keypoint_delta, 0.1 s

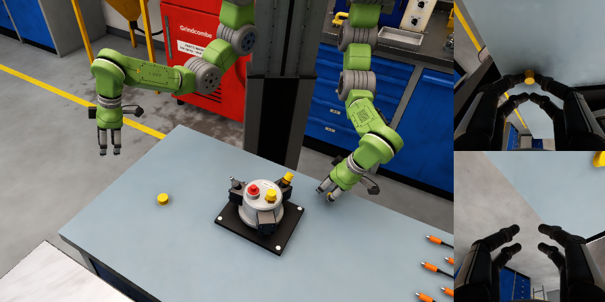R -343 661 721, -23 97 -8, 34 0 -94, 30, tips 18 -23 147, 18 23 147, -18 23 147, -18 -23 147. L 300 760 637, -26 94 22, -65 0 -76, 12, tips 18 14 146, 18 -14 146, -18 -8 144, -18 8 144. Base. Camera 1684, 0 69 73, 100 -1 0

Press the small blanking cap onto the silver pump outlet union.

R500500500498500504501500496t500500500i500500500m500499499r500501499 L498493504507499508492499490t500491496i500515494m500508496r500492496 B500500500
